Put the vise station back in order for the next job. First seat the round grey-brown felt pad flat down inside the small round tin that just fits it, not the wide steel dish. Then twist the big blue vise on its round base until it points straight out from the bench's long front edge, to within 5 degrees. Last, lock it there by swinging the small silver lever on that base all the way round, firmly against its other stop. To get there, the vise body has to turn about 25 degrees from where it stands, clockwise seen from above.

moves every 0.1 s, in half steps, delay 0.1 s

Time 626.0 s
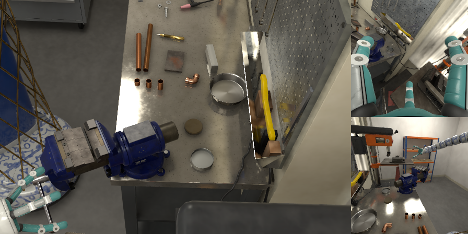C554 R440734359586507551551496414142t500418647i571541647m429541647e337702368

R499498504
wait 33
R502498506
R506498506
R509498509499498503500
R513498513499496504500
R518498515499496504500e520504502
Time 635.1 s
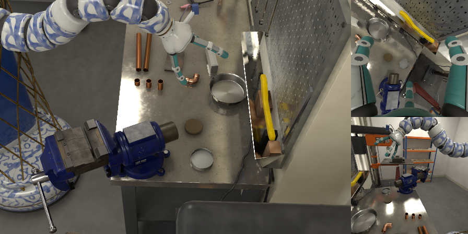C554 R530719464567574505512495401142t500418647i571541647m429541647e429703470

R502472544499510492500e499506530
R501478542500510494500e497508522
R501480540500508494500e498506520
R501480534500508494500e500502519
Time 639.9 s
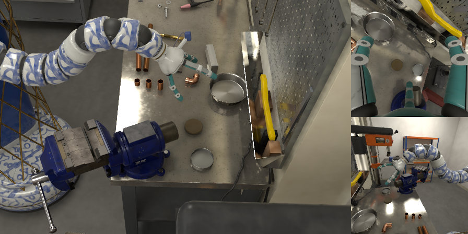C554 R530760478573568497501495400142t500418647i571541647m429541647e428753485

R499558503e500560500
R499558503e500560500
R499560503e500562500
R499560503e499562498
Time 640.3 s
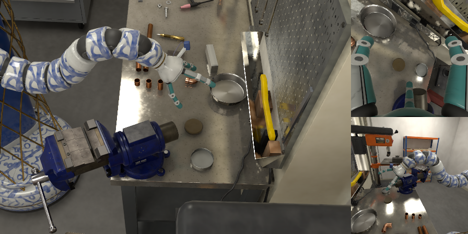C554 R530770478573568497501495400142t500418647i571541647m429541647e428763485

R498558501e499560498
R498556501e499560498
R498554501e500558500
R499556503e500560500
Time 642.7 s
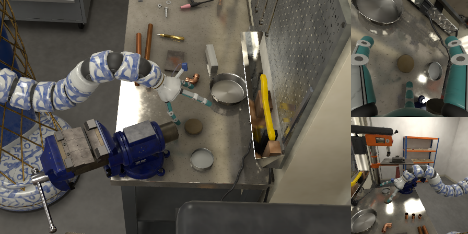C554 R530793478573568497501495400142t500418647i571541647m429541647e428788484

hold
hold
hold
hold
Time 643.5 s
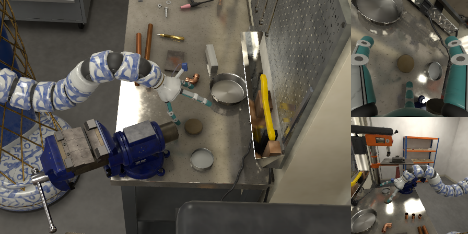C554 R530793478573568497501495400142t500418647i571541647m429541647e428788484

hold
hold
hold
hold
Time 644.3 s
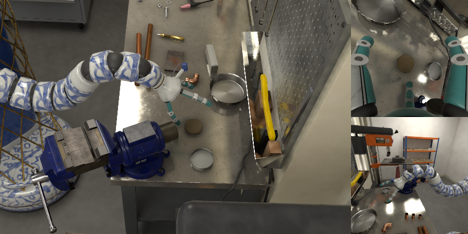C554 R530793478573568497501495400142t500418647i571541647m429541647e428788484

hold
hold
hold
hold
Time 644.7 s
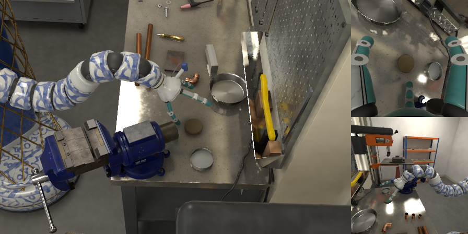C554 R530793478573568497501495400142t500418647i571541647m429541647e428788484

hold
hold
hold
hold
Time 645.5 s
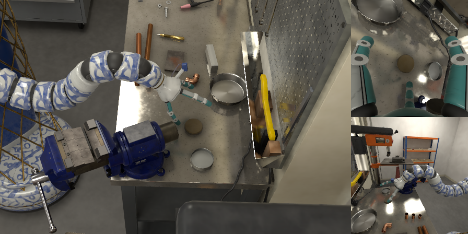C554 R530793478573568497501495400142t500418647i571541647m429541647e428788484

hold
hold
hold
hold
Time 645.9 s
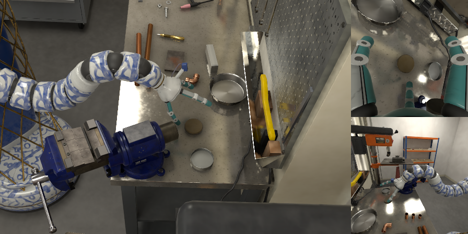C554 R530793478573568497501495400142t500418647i571541647m429541647e428788484

hold
hold
hold
hold
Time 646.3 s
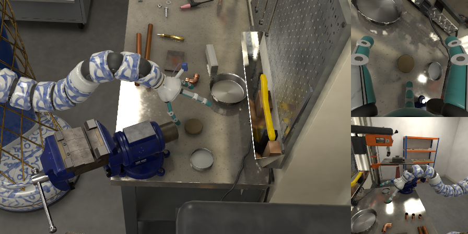C554 R530793478573568497501495400142t500418647i571541647m429541647e428788484

hold
hold
hold
hold
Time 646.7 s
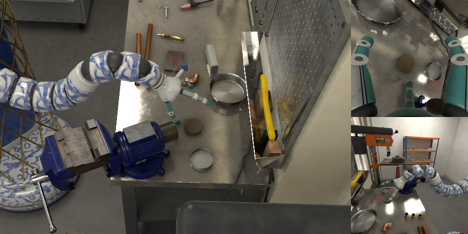C554 R530793478573568497501495400142t500418647i571541647m429541647e428788484

hold
hold
hold
hold
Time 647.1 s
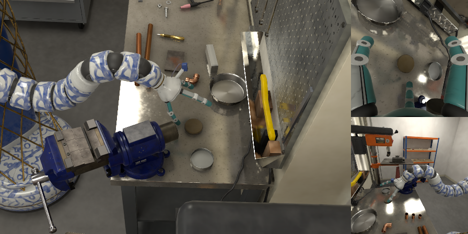C554 R530793478573568497501495400142t500418647i571541647m429541647e428788484

hold
hold
hold
hold
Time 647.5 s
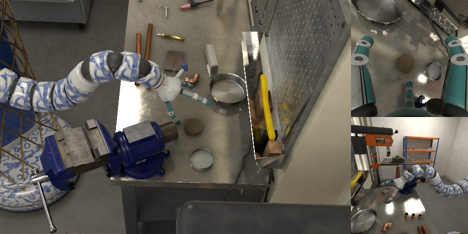C554 R530793478573568497501495400142t500418647i571541647m429541647e428788484

hold
hold
hold
hold
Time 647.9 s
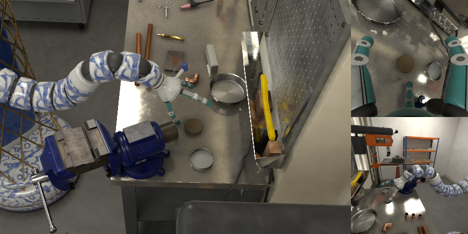C554 R530793478573568497501495400142t500418647i571541647m429541647e428788484

hold
hold
R501502497494504500500t500502500i499499500m501499500
R503508495489508499500t500504501i495497502m505497502
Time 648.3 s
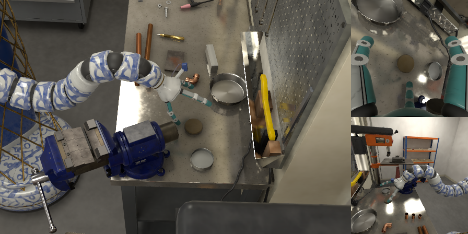C554 R530793478573568497501495400142t500418647i571541647m429541647e428788484

R506512494485512501500t500504500i496498500m504498500
R508514491483516499500t500504500
R508514493481516500500t500503499i498499499m502499499
R509516491481516500500t500503499i497499499m503498499
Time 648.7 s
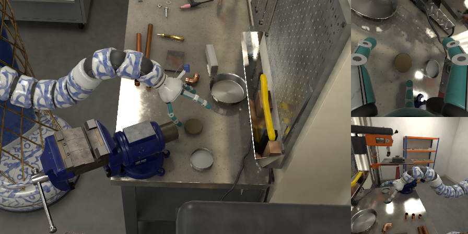C554 R531795476572568487495487401137t500424647i566538647m434538647e429789488

R509516489479516501500t500503500i497498500
R509518489479518501500t500503500i496498500m504498500
R507518489479518501500t500503500i496498500m504498500
R508518491481518500500t500509500i496498500m504498500
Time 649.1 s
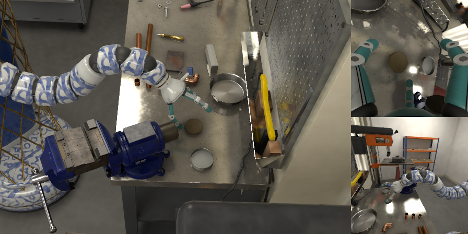C554 R533798474570566473486476404128t500428647i562536647m438536647e430790494

R508516491481516500500t500503500i497498500m504498500
R508518491481516500500t500507500i497498500m504498500
R508524491481516500500t500501500i496498500m504497500
R507530489484514501500t500507500i496498500m504497500
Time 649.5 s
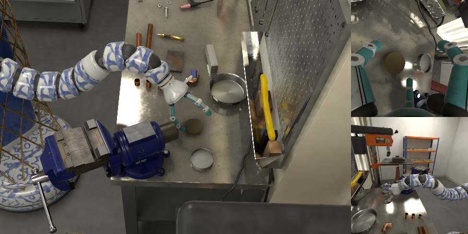C554 R535801471567563460477466409116t500435647i558534647m443533647e431791500

R508534491487510500500t500501500i496498500m504497500
R507538496492506501500t500507500i496497500m504498500
R505538496t500501500i496497500m505498500
R502534499t500507500i496497500m505498500
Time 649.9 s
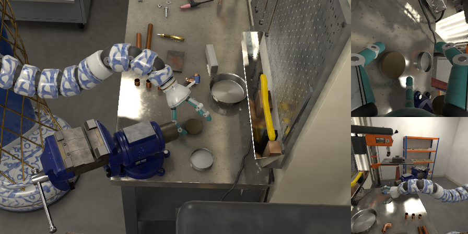C554 R536807470564560452472460413105t500440647i553531647m447530647e431794504

R499524498t500501500i496498500m504497500
R498514501t500507500i496498500m504497500
R496506501t500501500i496498500m504497500
R497502503t500507500i496498500m505498500
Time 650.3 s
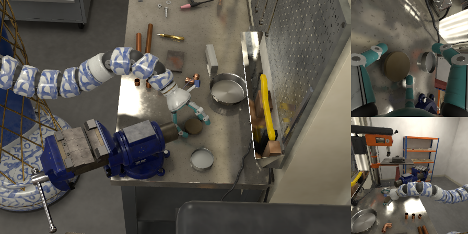C554 R536811469564560452472460413095t500445647i549528647m453527646e431796504

R495502504t500506500i496498500m505498500
Rt500507500i496497500m505498500
R497500503i496497500m504497500
Rt500504500i496497500m504497500
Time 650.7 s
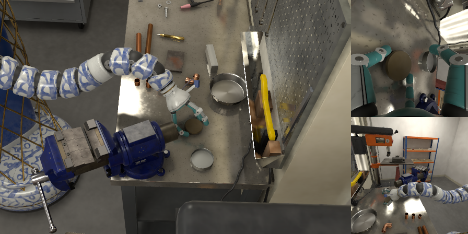C554 R536812470564560452472460413082t500452647i544525647m458525646e430797505

Ri496498500
Rt500503500i496498500m504497500
R498498501t500507499i492495499m509494499
Rt500512498i487493497m515491497
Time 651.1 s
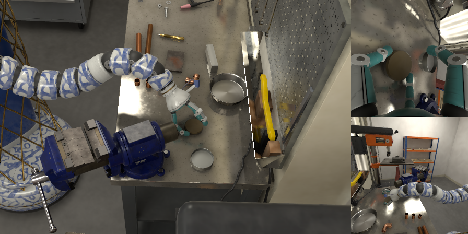C554 R536812470564560452472460413076t500454647i540523647m460524647e430797505

Rt500511498i490494498m513492497
Rt500511498i494497499m510491498
Rt500507499i501501501m505491499
Rt500505499i505503501m502491499
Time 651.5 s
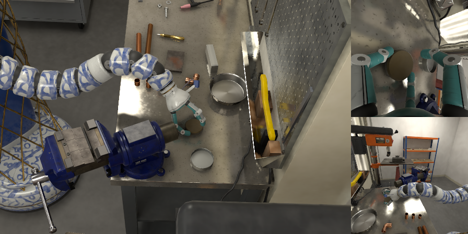C554 R536812470564560452472460413064t500456646i529517645m465525646e430797505

Rt500504500i506503501m501492500
Rt500503500i505503501m501494500
Ri504502501m502496500
Rt500503500i503502501m502497500
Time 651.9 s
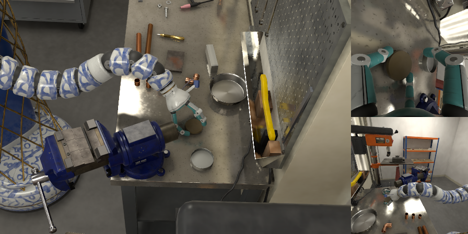C554 R536812470564560452472460413071t500455647i535520646m461523647e430797505

hold
Rt500503500i502501500m502497500
R498492501i502501500m502498500
R497476503
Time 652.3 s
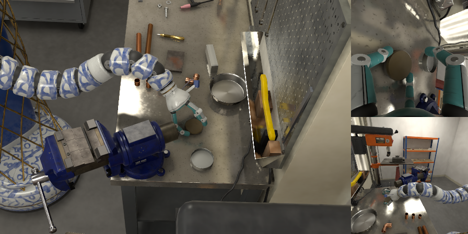C554 R536812470564560452472460413074t500455647i537521647m460523647e430797505

R497458499500504500500t500502500
R499450490500510500500t500503499m503497499
R501454478500522500500i499500500m504497499
R505470465500532500500i499499500m504496499
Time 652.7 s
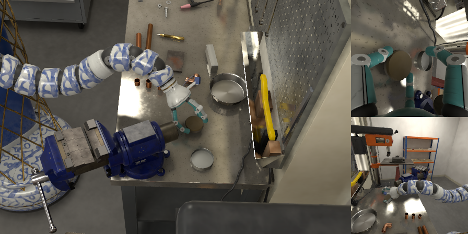C554 R536806469562560450469460414074t500455647i538522647m460523647e432794505

R510482453500540500500t500504499i498499499m505496499
R510488448500544500500
R510490448499542498500
R507496458500538500500t500504500
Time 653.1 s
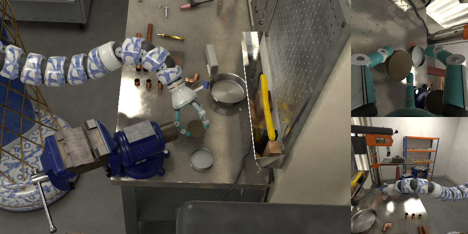C554 R537804461550560438451460422072t500455646i536521646m461524647e439784510

R504496463500532500500i501501501m503496500
R504496473500524500500t500503500
R502494480500516500500i502501501m502496500e525446511
Rm502497500e512468504
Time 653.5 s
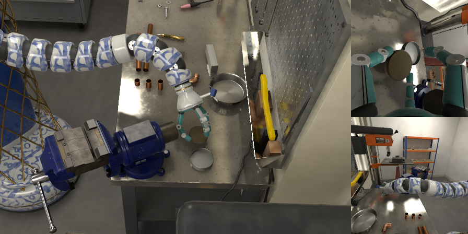C554 R538803454538560430438460432073t500455647i537522647m461524647e446773514

hold
Rm503497500
Ri499499500m504496499
Rm505496499
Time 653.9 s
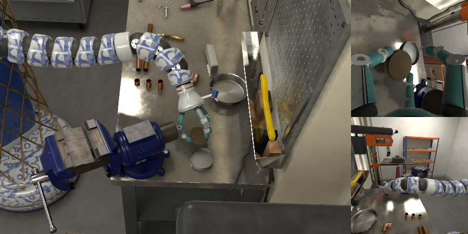C554 R539803453537560429437460434074t500455647i538522647m460524647e447769514

Rt500504500
Rt500503500
Rm503496500
R496498499i501501500m502497500
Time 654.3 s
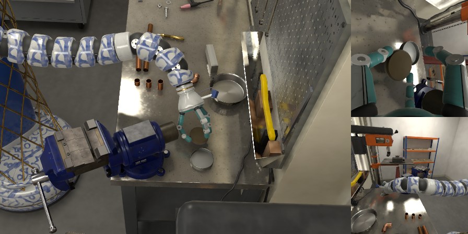C554 R539803453537560429437460434073t500455647i537521647m461524647e447769514

hold
hold
hold
hold
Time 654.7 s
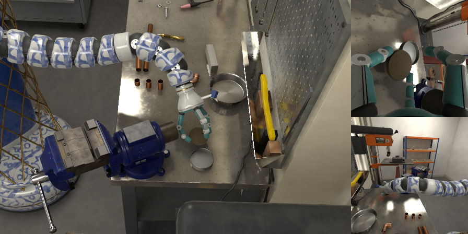C554 R538803453537560429437460434074t500455647i538522647m461524647e447769514

hold
hold
R499498498
R501500485500502500500
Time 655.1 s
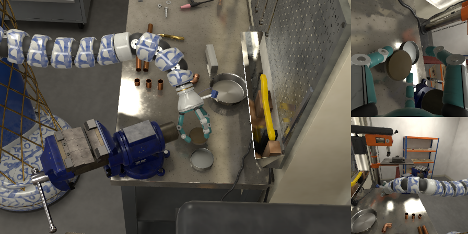C554 R538803453537560429437460434074t500455647i538522647m460524647e447769514

R504504467500504500500
R508508447m503496499
R510512435500504500500
R510510434501504497500e520464458
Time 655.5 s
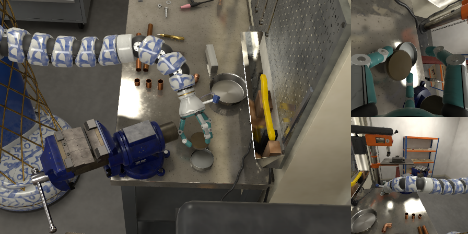C554 R539805447535560428436459435074t500455647i538522647m460523647e449767512

R508504441
R503508451i499499500m504496500
R504504461500500500500
R500508475
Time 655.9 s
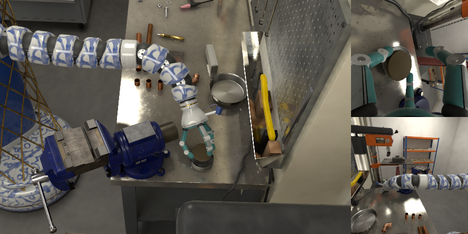C554 R541806438534560428434460436074t500455647i538522647m460523647e451762505

R498512488
R499510496i500500499m503497499
hold
R498500501i501501500
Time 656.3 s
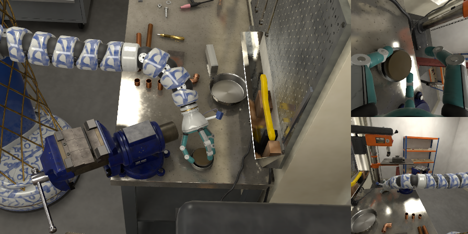C554 R541808435534560427434460436073t500455647i537521646m461523647e452762503

Rm502497500
hold
hold
Ri499500500m503496500
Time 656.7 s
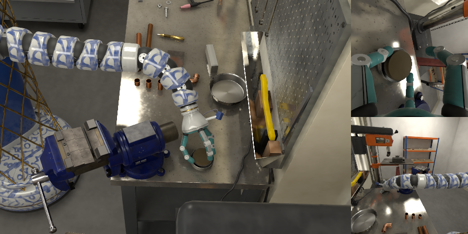C554 R541808435534560427434460436074t500455647i538522647m461524647e452762502

hold
Ri499499500
hold
hold
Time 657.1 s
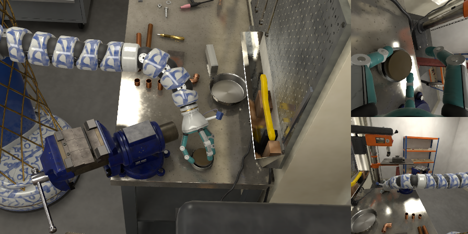C554 R541808435534560427434460436073t500455647i537522647m461524647e452762502

Ri501500500m502496500
Rm502497500
Ri501501500
hold
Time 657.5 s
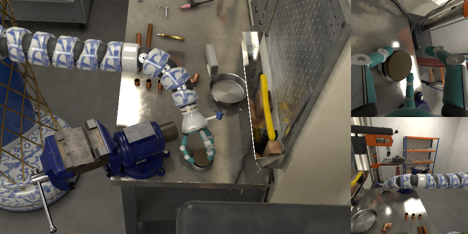C554 R541808435534560428434460436074t500455647i538522647m461524647e452762502

Rt500502500
hold
Rt500503500
Rt500504499m502496499
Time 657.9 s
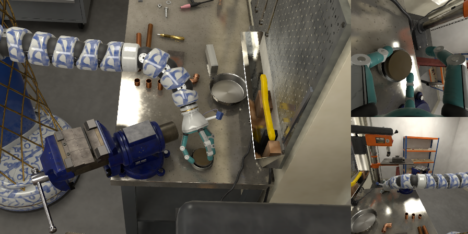C554 R541808435534560428434460436074t500454647i538522647m461524647e452762502

Ri499499500
hold
hold
hold
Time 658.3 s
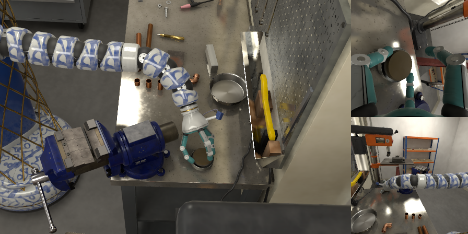C554 R541808435534560428434460436073t500455647i537522647m461524646e452762502

Rt500503500
Ri501500500
hold
Rt500502500i501501500m502497500
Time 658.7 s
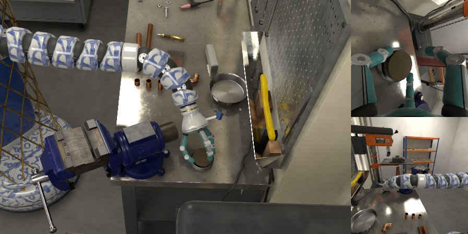C554 R541808435534560428434460436073t500455647i537521647m461524646e452762502

hold
Rt500503500m502496500
Ri499499500m503495500
Rt500504499
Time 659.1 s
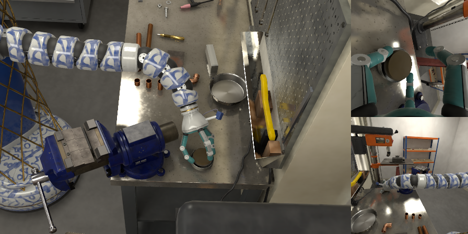C554 R541808435534560428434460436074t500455647i538522647m461524647e452762502

hold
hold
Rt500502500i502501500m501497500
hold
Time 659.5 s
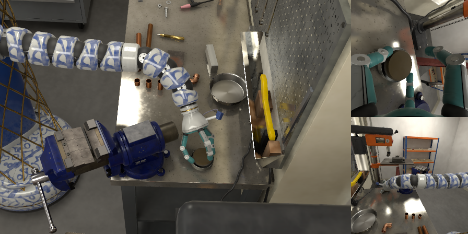C554 R541808435534560427434460436073t500455647i537521647m461524647e452762502

hold
Rt500505499i498499499m504496499
Rt500506499i496498499m505495499
Rt500505500i497499500
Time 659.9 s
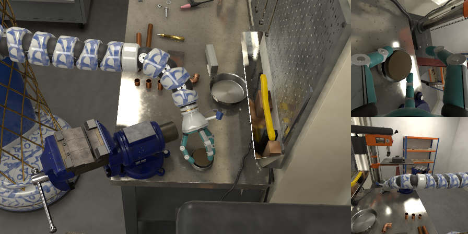C554 R541808435534560427434460436073t500455647i538522646m461524647e452762502

R497496499t500501500i501500500m501498500
Rt500499500i503502501m499500500
R499494498t500497500i505503500m497501500
Rt500499500i502501500m499500500
